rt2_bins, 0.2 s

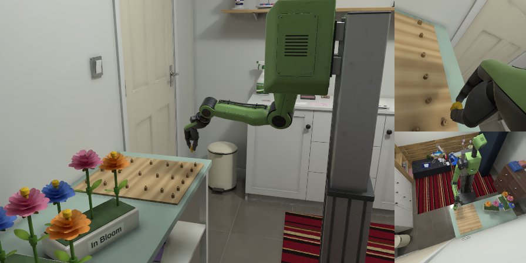R 513 -351 105, 0 -1 -100, 83 -56 0, 5, tips 15 32 124, 16 60 125, 7 44 68, -10 41 60. Base. Camera -14 1027 643, 33 -90 -30, -94 -34 -1

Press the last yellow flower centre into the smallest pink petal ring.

0 147 146 148 128 128 140 255 128 128 128 128 128 128 128 128 128 128 128 128 128 128 128
